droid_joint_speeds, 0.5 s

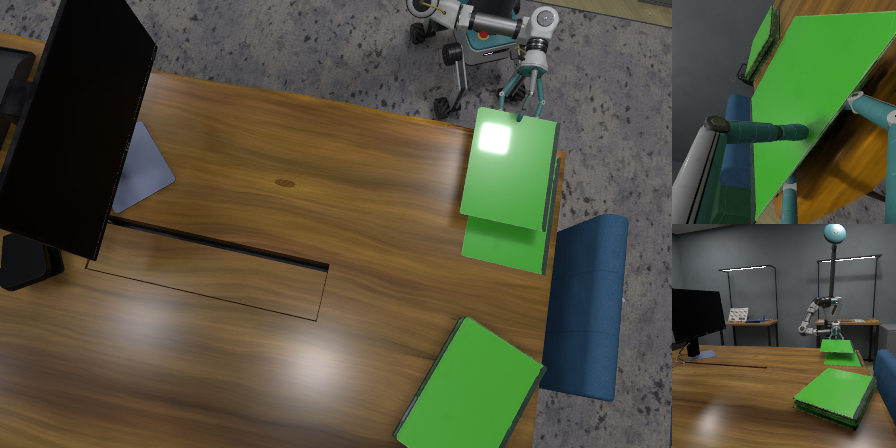R joints 29 37 -56 115 -37 -87 -96, 658 -259 93, 87 -43 -24, -22 11 -97, 61, tips 0 21 184, 34 29 200, -34 29 200. Torso joints 258. Base. Camera 1157 -940 1418, -24 6 -97, 24 97 1

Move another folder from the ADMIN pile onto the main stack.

[0.41, -0.07, 0.17, -0.50, 0.24, 0.08, -0.07, 0.65, 0.000, 0.000, 0.000, 0.000, 0.000, 0.000, 0.000, 0.000, 0.000, 0.000, 0.000, 0.000, 0.000]
